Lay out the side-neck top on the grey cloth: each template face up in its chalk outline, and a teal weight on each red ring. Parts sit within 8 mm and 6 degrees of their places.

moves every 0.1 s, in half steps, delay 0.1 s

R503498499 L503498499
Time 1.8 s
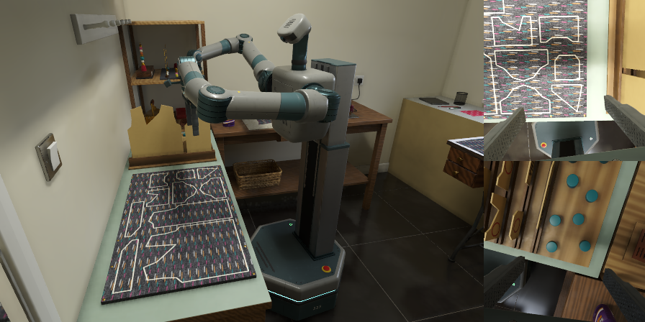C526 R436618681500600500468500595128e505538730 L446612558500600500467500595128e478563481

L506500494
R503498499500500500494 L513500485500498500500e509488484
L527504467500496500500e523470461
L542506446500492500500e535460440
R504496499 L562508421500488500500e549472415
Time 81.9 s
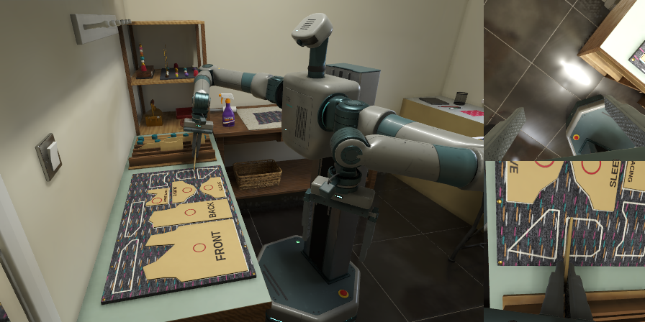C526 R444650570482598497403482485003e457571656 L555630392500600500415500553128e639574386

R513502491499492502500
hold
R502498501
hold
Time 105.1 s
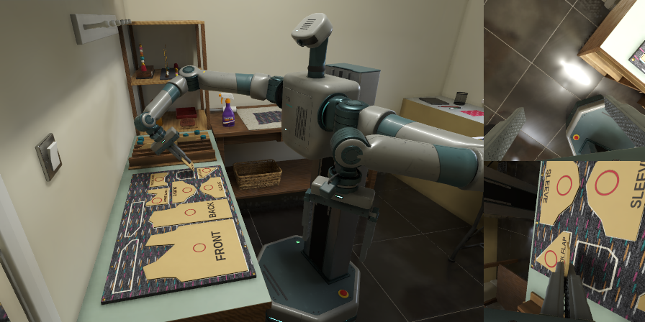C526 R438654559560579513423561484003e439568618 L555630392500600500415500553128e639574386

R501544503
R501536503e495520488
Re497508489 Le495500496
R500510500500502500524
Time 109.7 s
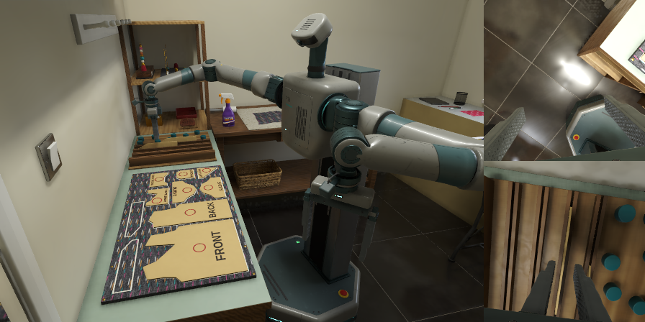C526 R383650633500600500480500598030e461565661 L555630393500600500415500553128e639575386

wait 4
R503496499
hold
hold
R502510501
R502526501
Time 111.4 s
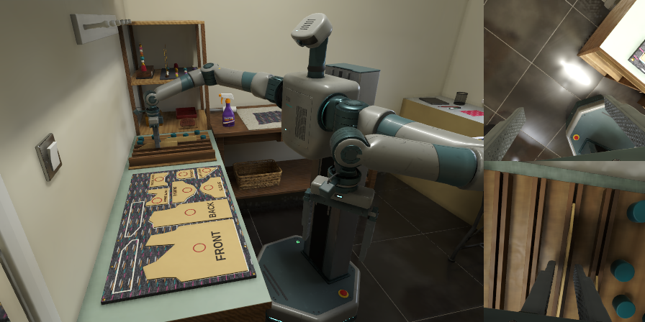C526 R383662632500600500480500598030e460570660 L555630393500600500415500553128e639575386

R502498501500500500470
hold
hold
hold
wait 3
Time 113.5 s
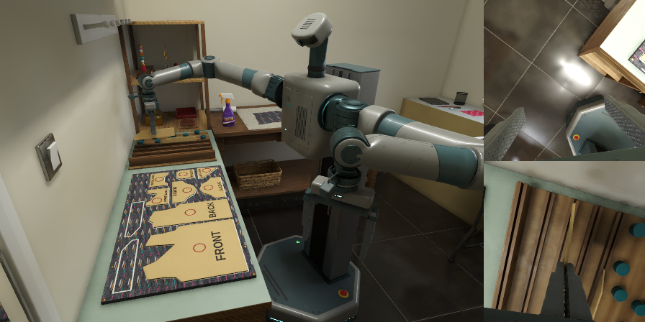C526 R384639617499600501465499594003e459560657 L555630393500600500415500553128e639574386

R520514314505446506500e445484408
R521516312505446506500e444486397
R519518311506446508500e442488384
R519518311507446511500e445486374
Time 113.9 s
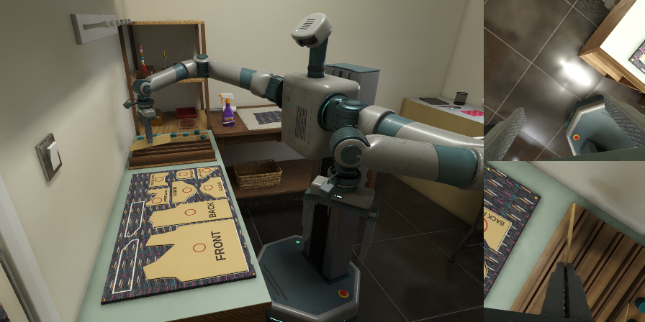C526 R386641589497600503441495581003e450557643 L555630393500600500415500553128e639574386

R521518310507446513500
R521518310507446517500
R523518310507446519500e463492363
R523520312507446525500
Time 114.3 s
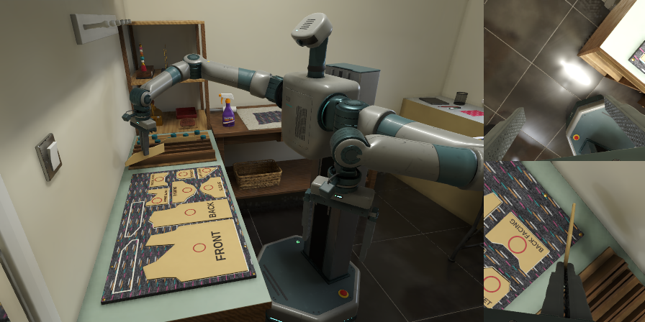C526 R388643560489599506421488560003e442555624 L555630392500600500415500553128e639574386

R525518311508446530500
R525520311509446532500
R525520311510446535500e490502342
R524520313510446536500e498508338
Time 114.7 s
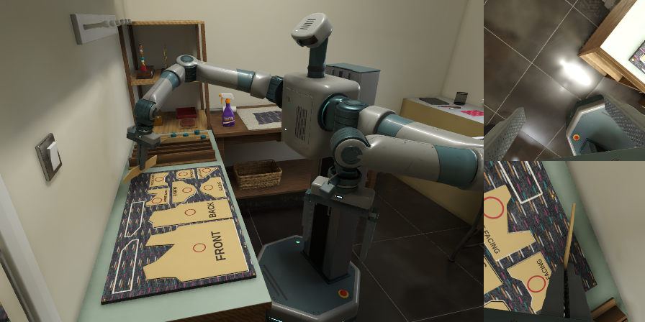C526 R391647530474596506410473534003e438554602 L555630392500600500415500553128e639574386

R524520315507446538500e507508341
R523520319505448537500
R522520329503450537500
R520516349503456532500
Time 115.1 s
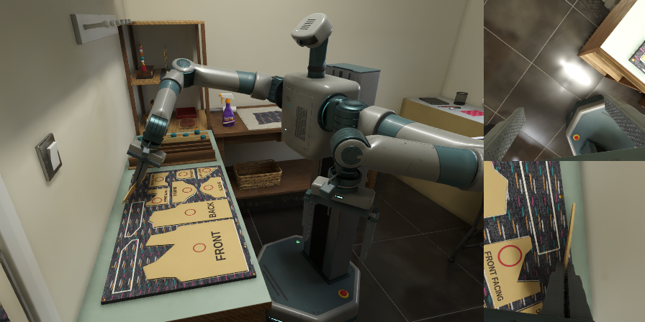C526 R395650501455589501411455506003e438555578 L555630392500600500415500553128e639575386

R516512375500464527500e519524403
R511508409498474520500
R508506440498482514500
R506502468
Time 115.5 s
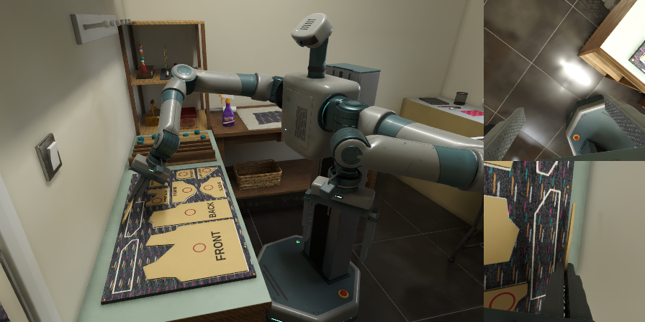C526 R397653479442581491420442487003e441559561 L555630392500600500415500553128e639574386

R504500487499494504500
hold
hold
hold
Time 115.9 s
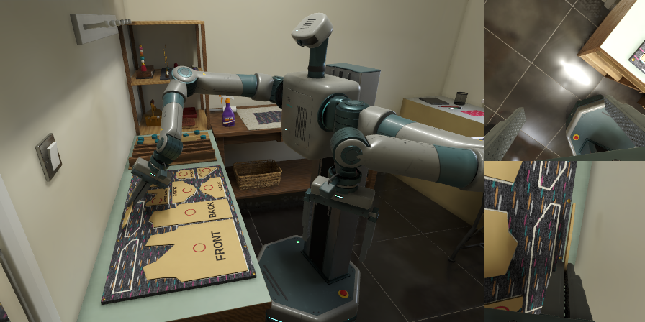C526 R398654475440579488423439484003e441560559 L555630392500600500415500553128e639574386

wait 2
R499498504
R498498506
hold
R501498504499500502500
hold
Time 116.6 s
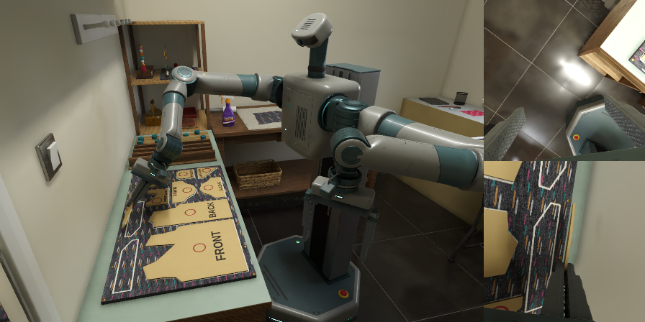C526 R397654475440579488423439484003e441560559 L555630392500600500415500553128e639574386

hold
hold
hold
R501506503
R501516503
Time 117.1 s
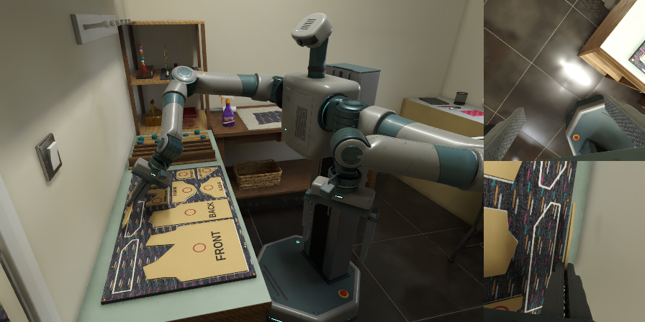C526 R398654475440579488423438484003e441560559 L555630392500600500415500553128e639574386

R501532503
R501542503
R501542503
R501532503
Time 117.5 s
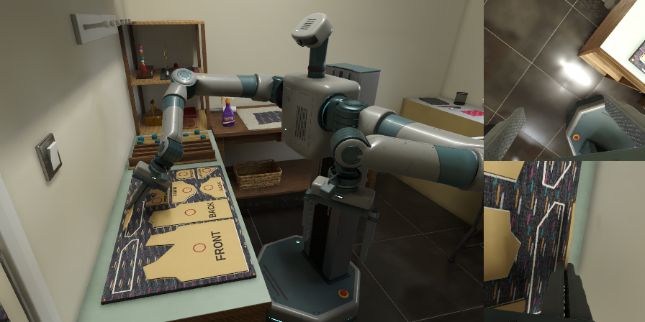C526 R398658475440579488423438484003e441563558 L555630392500600500415500553128e639574386

R501520503
R501508503500500500517
hold
hold
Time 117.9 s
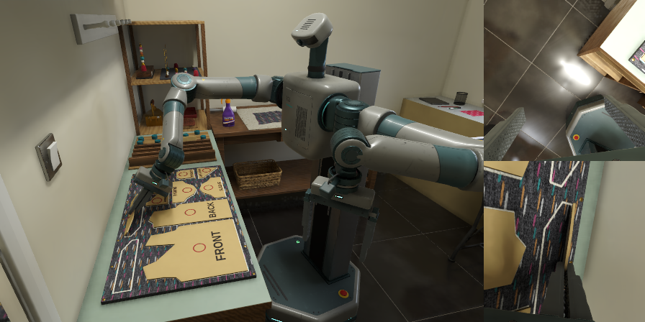C526 R398662475439579488423438484004e441566558 L555630392500600500415500553128e639574386

hold
hold
R509498505
R519498506e502496492
R534496511e503486499
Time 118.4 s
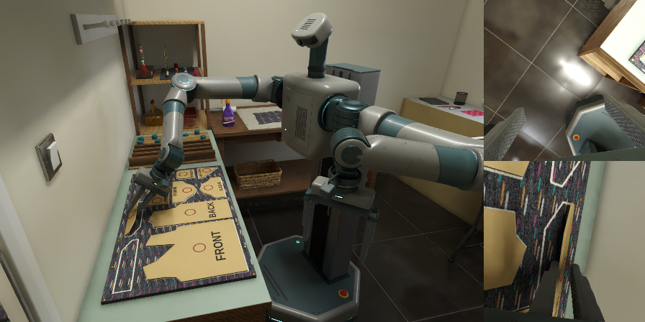C526 R398662475440579488423438484020e441566557 L555630392500600500415500553128e639574386

R548492513
R552480514
R550470513
R541466511
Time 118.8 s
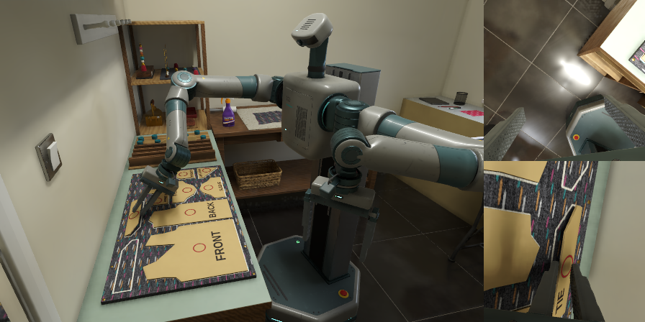C526 R404662477439579488423438484020e441564558 L555630392500600500415500553128e639574386

R529470509
R517480505
hold
hold
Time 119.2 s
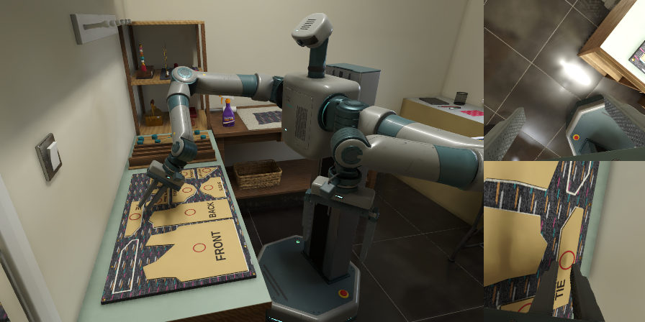C526 R409657478439579488423438484020e441560559 L555630392500600500415500553128e639574386

hold
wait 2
R502498513499502497500
R503496530497504495500
R507496559495510490500
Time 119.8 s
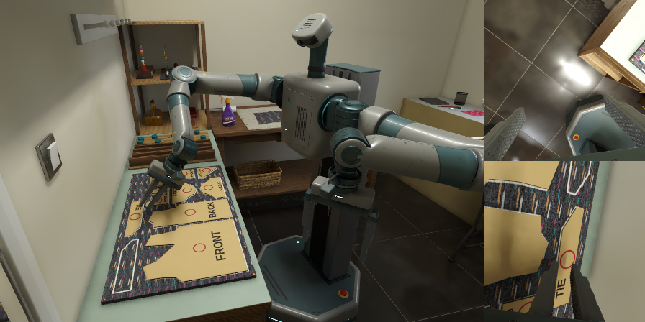C526 R409657478440579488423439484020e441560559 L555630392500600500415500553128e639574386

R510494589492514485500e481486580
R513494626490522478500e478480619
R517492654487526473509e480480647
R521492676487532469500e485482671
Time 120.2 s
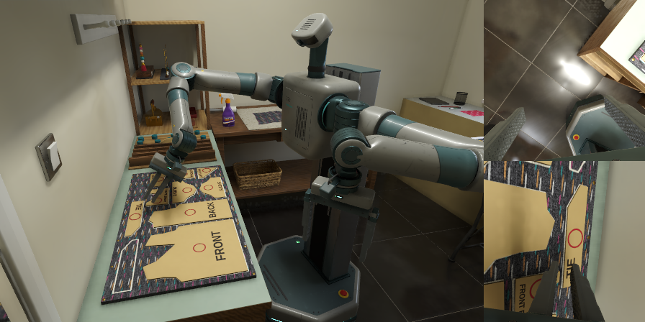C526 R411656492446583489417445493024e438558570 L555630392500600500415500553128e639574386

R524490687487534467500
R524488692490536465500
R526490694490538465500
R526490694492538466500e535496691
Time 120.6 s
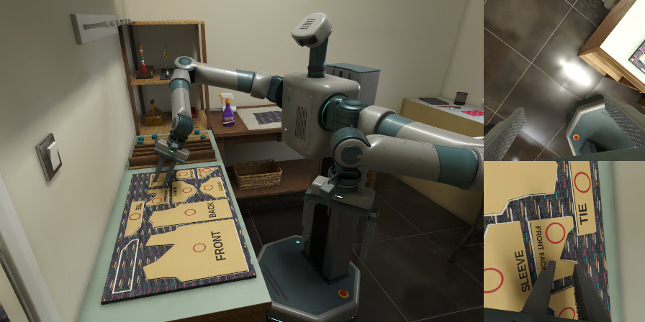C526 R414655520459591491409460512029e437555598 L555630393500600500415500553128e639574386

R525490696494540467500e548498684
R527490697495540467500
R528488695497540468500e570530681
R526488694497540470500e582540676
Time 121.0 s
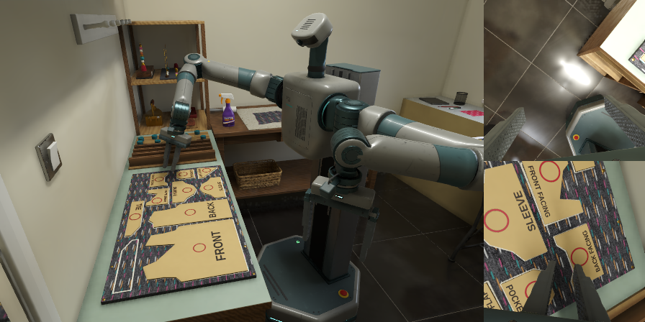C526 R418653550474596494408477533029e444555628 L555630392500600500415500553128e639574386

R525488696498540472500
R523488696499540477500
R523488696500542479500
R521488695499542483500
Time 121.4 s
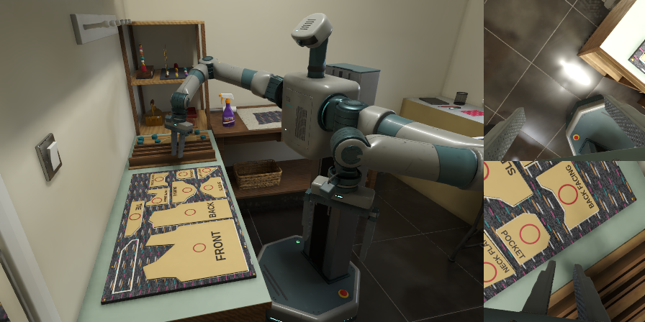C526 R422651580487599497415490552029e458561656 L555630393500600500415500553128e639575386

R521488695500542485500
R519486694502542488500
R522486693502540488500
R519486694501540490500
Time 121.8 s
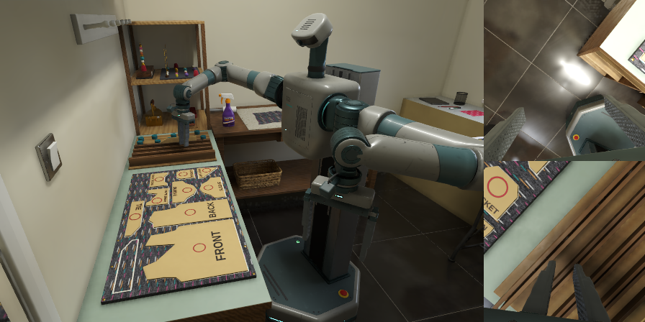C526 R425650609494600498428497570029e477569676 L555630393500600500415500553128e639575386

R519486694503540490500
R519486694502542492500
R517488694504542495500e602556544
R518490686503540497500e588556534
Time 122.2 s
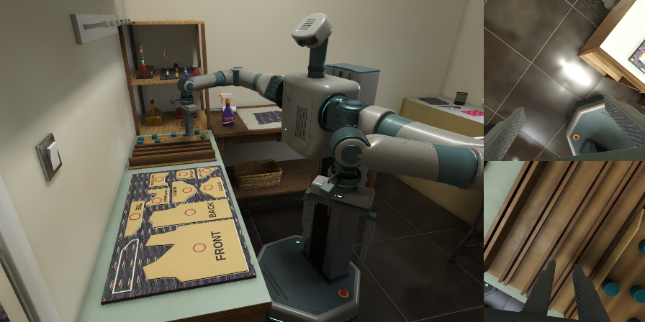C526 R427647639498600499445500583029e496578688 L555630393500600500415500553128e639575386

R515494674503538497500e576548526
R515504649503532497500e558542516
R512512623503526499500e543528511
R508518588503518499500
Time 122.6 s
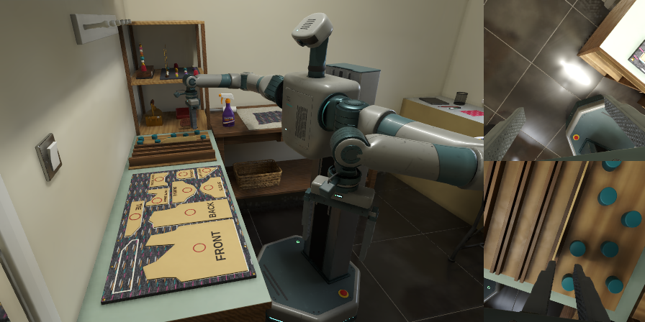C526 R430647665500600499462501593029e509587693 L555630393500600500415500553128e639574386

R504522560502512501500
R503520532
R502516515
hold
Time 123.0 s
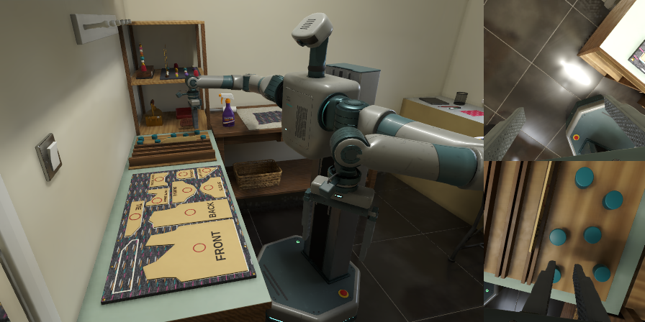C526 R430651674500600499468501595029e513589694 L555630393500600500415500553128e639574386

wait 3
R502498501
hold
R503498499
hold
hold
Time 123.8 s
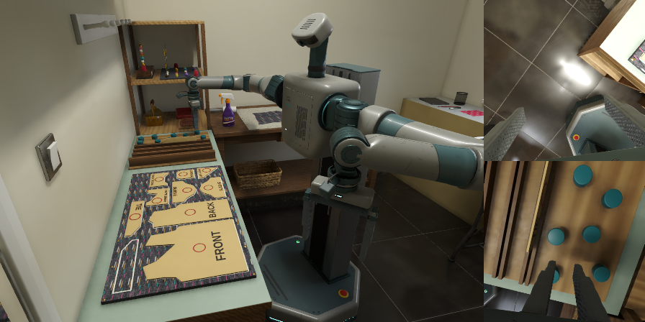C526 R431652674500600500469500595029e513589694 L555630393500600500415500553128e639574386

R503498499
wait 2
B502503503
B509513510
B518527520
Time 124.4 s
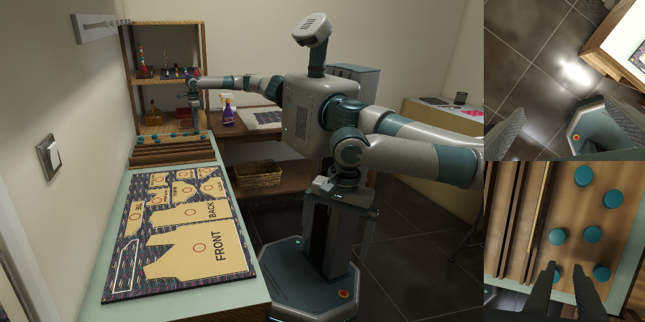C526 R430652674500600500468500595029e513589693 L555630393500600500415500553128e639574386

B525538529
B529545535
B529546535
B526540531
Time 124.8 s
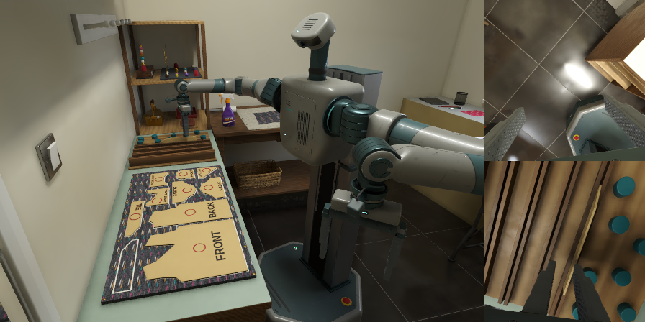C526 R418651644500600500461500592029e499589671 L564630374500600500411500546128e648574374

B519529523
B510515513
hold
hold
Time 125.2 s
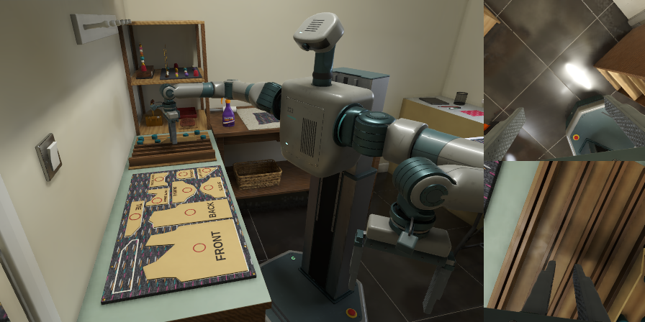C526 R409651617500600500455500589029e488589650 L573631357500600501408499540128e657574364

hold
hold
hold
hold
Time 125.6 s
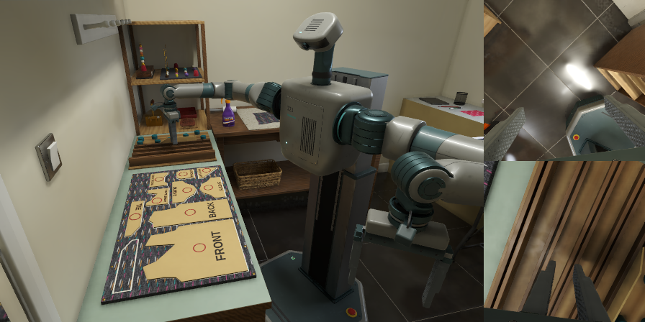C526 R409652619500600499455500589029e487589650 L573630359500600500408500540128e657574364

hold
hold
hold
hold
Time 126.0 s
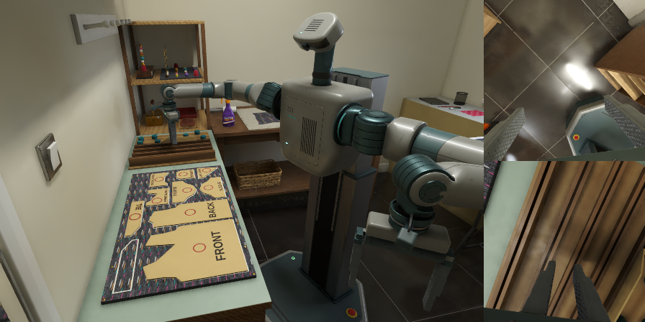C526 R409652618500600500455500589029e487589650 L573630358500600500408500540128e657574364

hold
R501498511500502500500
R502498528500506500500
R499496558500512500500
R498494587500518500500
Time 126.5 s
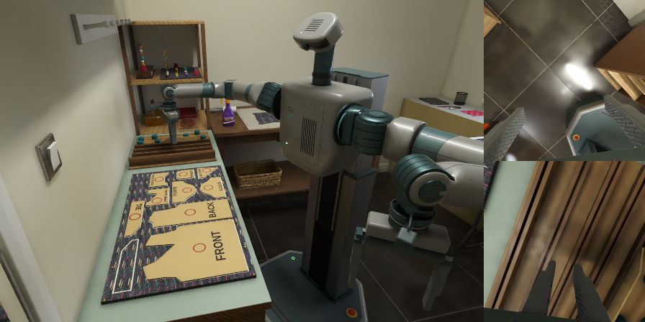C526 R409652619500600500456500590029e488589650 L573630358500600500408500540128e657574364

R496494616500526500500e523514507
R495494632500530500500e519512506
R496494629500528500500e513510504
R496494614502524501500
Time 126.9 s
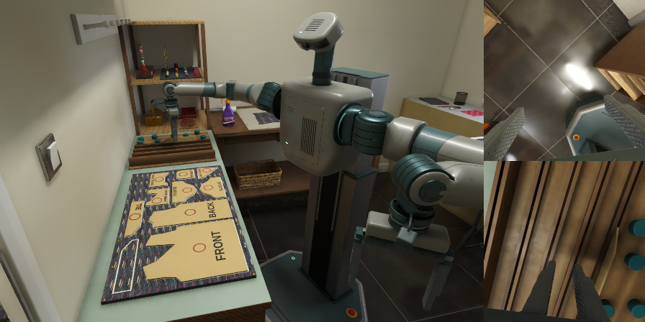C526 R408651635500600499466501594029e491591651 L573630358500600500408500540128e657574364

R498494587502518501500
R498494560502514501500
R500496534
hold
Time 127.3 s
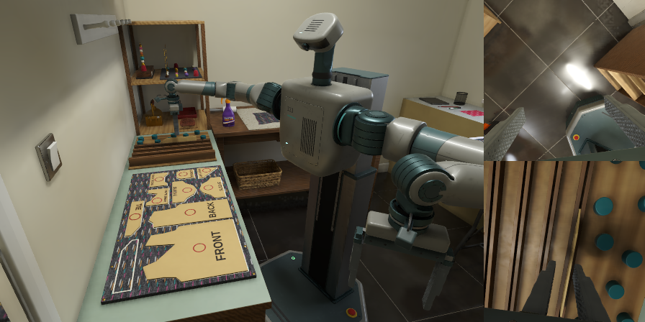C526 R407650650500600499477501597029e492591651 L573630358500600500408500540128e657575364

hold
R501498503502500501500
hold
hold
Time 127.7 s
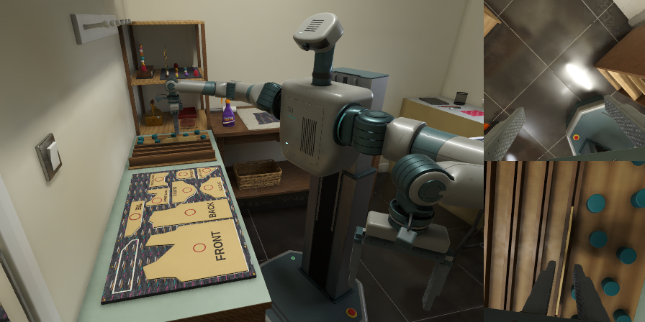C526 R407650652500600500479500598029e491591651 L573630358500600500408500540128e657575364

R502510501
R502524501
R503546499
R503562499
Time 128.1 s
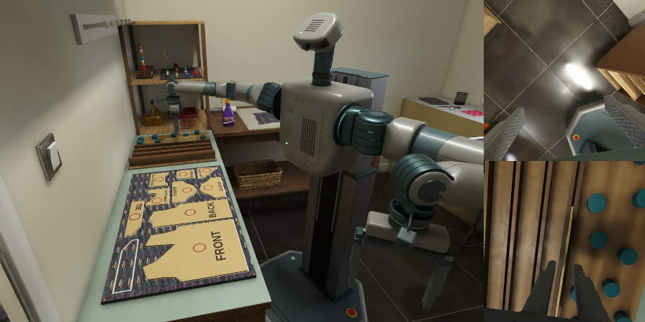C526 R407653652500600500479500598029e491591651 L573630358500600500408500540128e657575364

R503560499e503512499
R502546501
R502526501
R502512501
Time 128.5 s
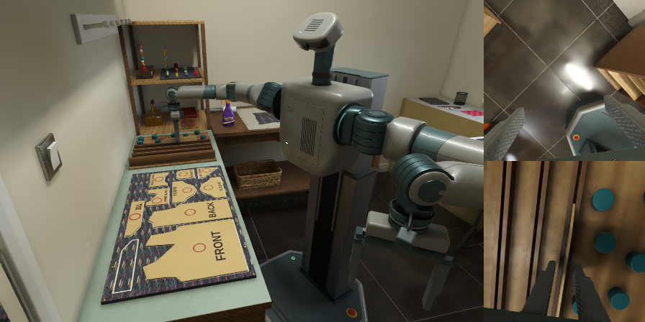C526 R407661652500600500479500598029e492592651 L573630358500600500408500540128e657574364

hold
hold
hold
R502498501500500500471
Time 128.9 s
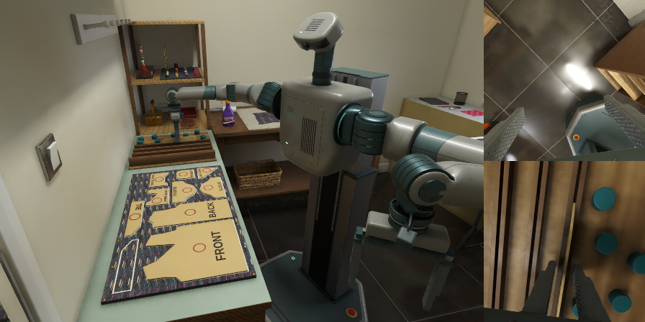C526 R407663652500600500479500598029e492592651 L573630358500600500408500540128e657574364

hold
hold
hold
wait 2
R502482501
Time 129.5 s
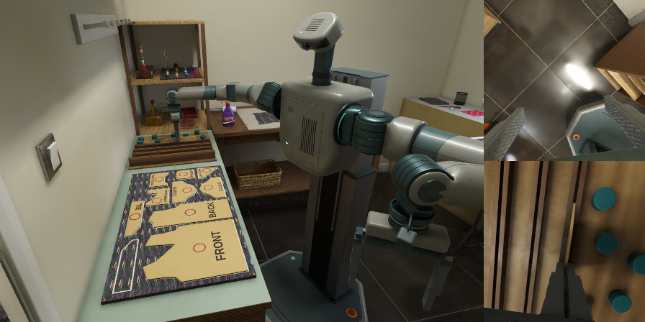C526 R407663652500600500479500598003e492592651 L573630358500600500408500540128e657574364

R502462501
R503428499
R502400494
R503388478500504500500e492492498
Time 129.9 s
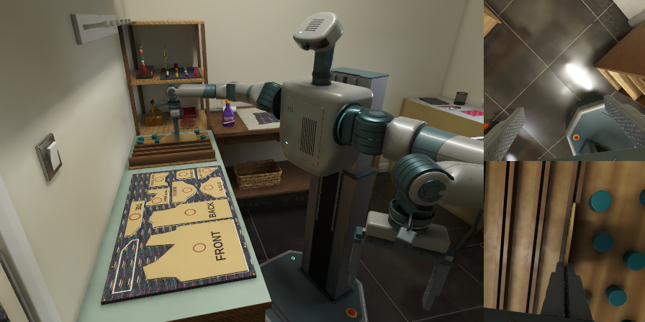C526 R407656652500600500479500598003e492592651 L573630358500600500408500540128e657574364

R505392456500508500500
R507412425500516500500
R509436396501520498500
R510464365501526498500
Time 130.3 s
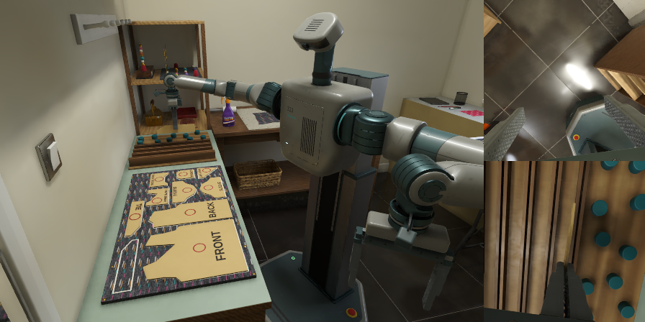C526 R407641645499600500484500599003e491590651 L573630358500600500408500540128e657574364

R512486340501532498500
R513500322498534499500e463486484
R514508312498536499500
R515512308498538499500
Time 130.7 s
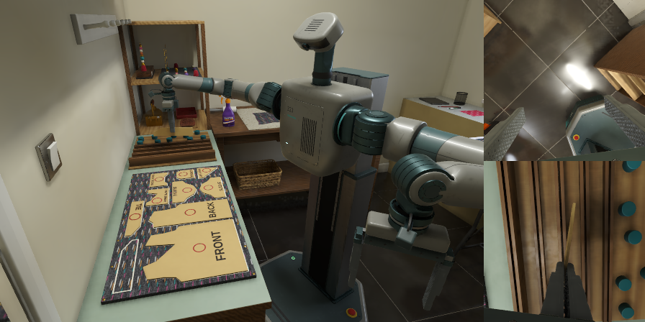C526 R408638620500600502500498600003e487587650 L573630358500600500408500540128e657574364

R515512308498538499500
R515514308498538499500
R516514306498538499500
R516514306498538499500
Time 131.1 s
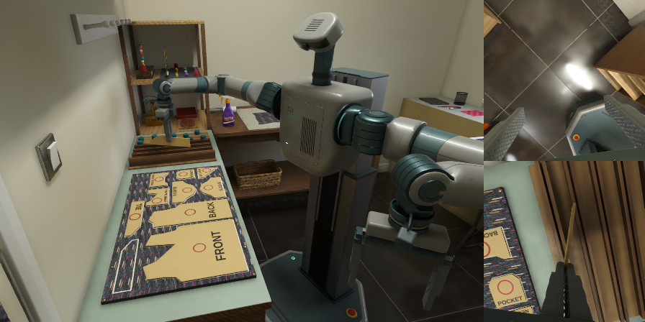C526 R410640591500600502520498598003e476581645 L573630358500600500408500540128e657574364

R516514306498538499500e391432412
R516514306498536499500e386430396
R514514307498536499500
R514512307501538498500
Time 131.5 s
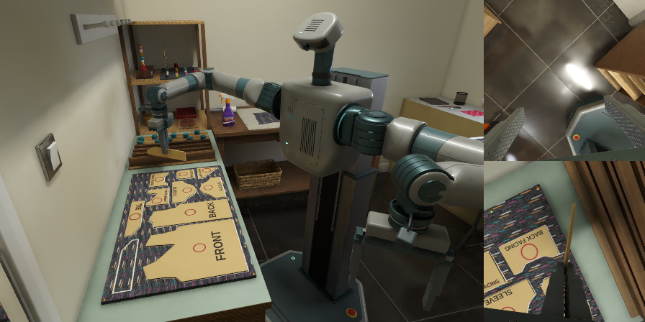C526 R411642561501600503539497592003e460571633 L573630358500600500408500540128e657574364

R514514307501538498500
R514514305499538497500e396452336
R514514305499538497500e408458331
R514514307499538496500e418464320
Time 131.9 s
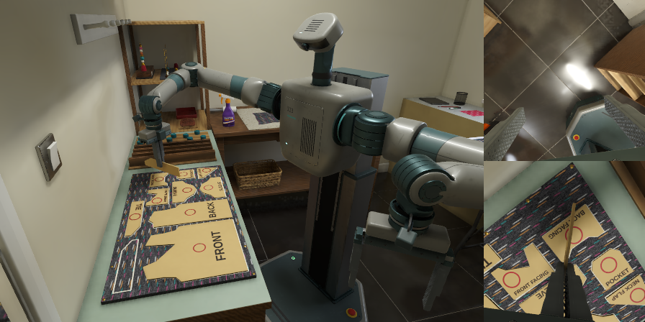C526 R413645532502600504557495582003e442562611 L573630358500600500408500540128e657575364

R512514307501538496500
R512514307501538496500
R512514307501538496500
R512512307501536496500e467500303
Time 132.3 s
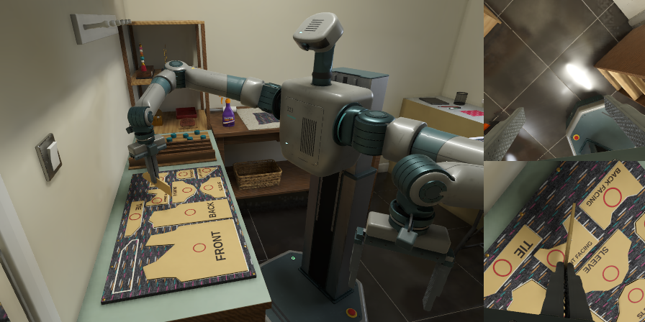C526 R414647502506600505572493569003e430557583 L573630358500600500408500540128e657574364

R512512307503536497500e481502304
R512512307503536497500e494508301
R512512307501538496500
R511514309501538496500
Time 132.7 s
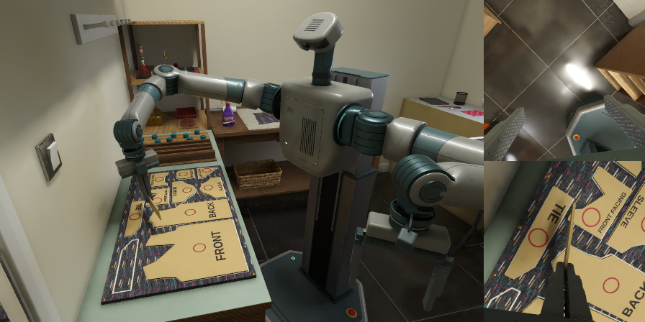C526 R416649472509599506584489553003e426557552 L573630358500600500408500540128e658574364

R510514311501538496500
R511512315501536498500
R510512325501534498500e557544317
R510508346499530497500
